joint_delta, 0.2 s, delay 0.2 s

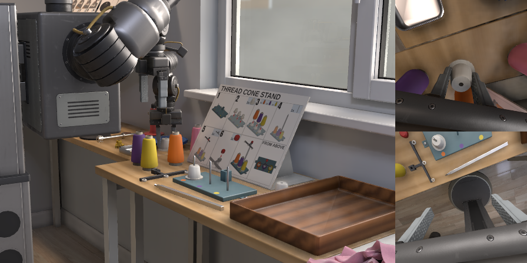R joints 130 -8 -99 120 -57 26 -137, 313 47 270, 0 0 -100, 0 -100 0, 110. L joints 98 47 -121 94 -64 4 24, 524 400 57, 0 -1 -100, 93 -38 1, 38. Torso joints 691. Base. Camera -324 -1345 482, 48 86 -19, 87 -49 1

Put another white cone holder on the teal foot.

L609480525573415565581490 B500500500
